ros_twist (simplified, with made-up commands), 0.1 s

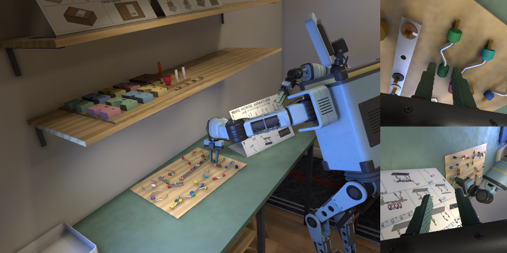R 422 64 285, -12 74 -67, -36 59 72, 36. L 494 515 26, -15 20 -97, -82 -57 1, 25. Base. Camera -802 1273 916, 82 -40 -40, -48 -87 -12

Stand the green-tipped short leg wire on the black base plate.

right_twist: {linear: {x: 0.000, y: 0.000, z: 0.000}, angular: {x: 0.00, y: 0.00, z: 0.00}}
right_gripper: {position: 0.036}
left_twist: {linear: {x: 0.002, y: -0.001, z: -0.013}, angular: {x: 0.00, y: 0.00, z: 0.00}}
left_gripper: {position: 0.025}
cmd_vel: {linear: {x: 0.000, y: 0.000}, angular: {z: 0.00}}
